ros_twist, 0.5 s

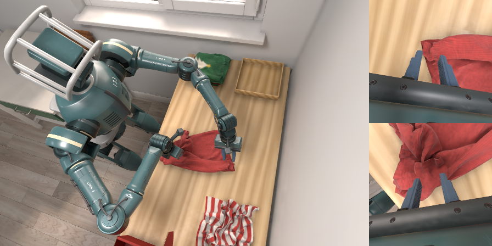R 368 -73 92, 9 15 -99, 96 -27 4, 36. L 611 -32 77, 17 -42 -89, -99 -3 -17, 32. Base. Camera 627 -311 1045, -25 37 -89, 94 29 -14

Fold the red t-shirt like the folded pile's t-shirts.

right_twist: {linear: {x: 0.055, y: -0.070, z: 0.042}, angular: {x: 0.27, y: -0.10, z: 0.06}}
right_gripper: {position: 0.039}
left_twist: {linear: {x: -0.012, y: 0.099, z: 0.048}, angular: {x: -0.13, y: 0.05, z: 0.08}}
left_gripper: {position: 0.035}
cmd_vel: {linear: {x: 0.000, y: 0.000}, angular: {z: 0.000}}
